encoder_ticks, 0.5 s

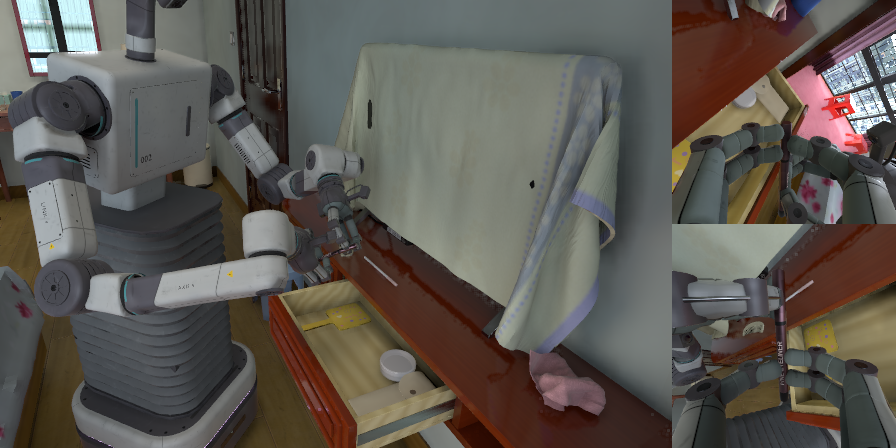R joints 35 24 -16 89 -101 83 -101, 587 -85 203, 9 81 -58, 53 -53 -66, 2, tips 0 -11 129, 12 8 130, -12 8 130. L joints 41 9 -29 97 -142 66 -52, 643 -75 233, 51 -61 -60, -14 -75 64, 3, tips 0 12 129, 12 -8 131, -12 -8 130. Torso joints 187. Camera 923 -860 656, -34 85 -40, 93 38 2
2442,2321,1870,3066,897,2992,902,2,0,-11,129,12,8,130,-12,8,130,2513,2152,1719,3149,431,2801,1458,3,0,12,129,12,-8,131,-12,-8,130,187

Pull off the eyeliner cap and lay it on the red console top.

2417,2326,1881,3088,895,2992,900,0,0,4,119,12,-6,121,-12,-5,121,2530,2150,1724,3132,440,2804,1451,0,0,-4,118,12,5,122,-12,5,122,187
